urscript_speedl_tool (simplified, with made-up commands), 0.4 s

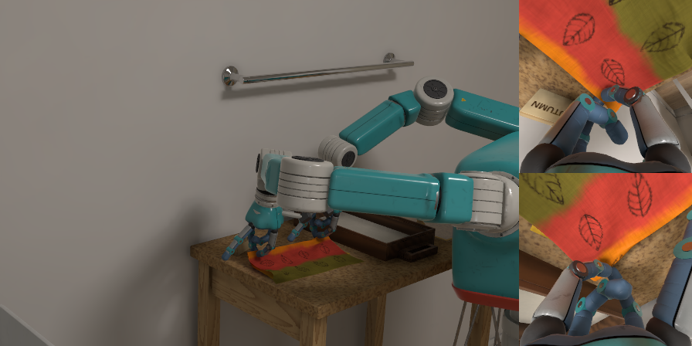R 165 643 1794, -13 98 14, -64 -19 74, 0, tips 0 1 118, 98 0 107, 0 11 124, 17 0 79. L 19 642 1665, -12 98 14, 65 19 -74, 0, tips 0 2 120, -17 0 79, 0 -10 123, -97 0 107. Base. Camera 672, 1 27 96, 100 -3 0

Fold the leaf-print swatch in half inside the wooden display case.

right: speedl(in_tool([0.001, 0.015, 0.014, -0.03, 0.01, 0.01]), a=5)
right: rq_move(255)
right: set_thumb([0.000, 0.000, 0.000])
right: set_index([0.000, 0.000, 0.000])
right: set_middle([0.000, 0.000, 0.000])
right: set_ring([0.000, 0.000, 0.000])
left: speedl(in_tool([-0.002, -0.014, 0.016, 0.04, 0.00, 0.00]), a=5)
left: rq_move(255)
left: set_thumb([0.000, 0.000, 0.000])
left: set_index([0.000, 0.000, 0.000])
left: set_middle([0.000, 0.000, 0.000])
left: set_ring([0.000, 0.000, 0.000])
set_base([0.000, 0.000, 0.000])
